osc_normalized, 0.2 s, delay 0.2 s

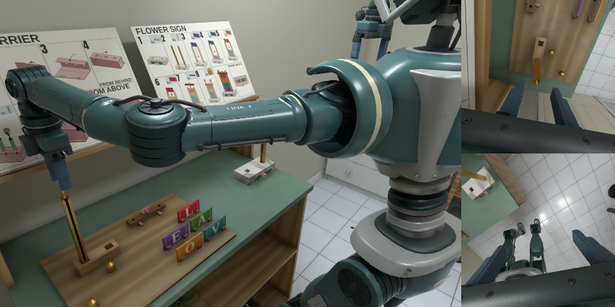R 354 -219 465, 0 0 -100, 0 -100 0, 110. L 323 710 288, -1 0 -100, -94 -34 0, 44. Base. Camera -320 621 639, 79 -40 -47, -45 -89 1

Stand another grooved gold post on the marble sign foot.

[0.000, 0.000, 0.000, 0.000, 0.000, 0.000, -1.00, 0.000, 0.000, 0.000, 0.000, 0.000, 0.000, 0.21, 0.000, 0.000, 0.000]
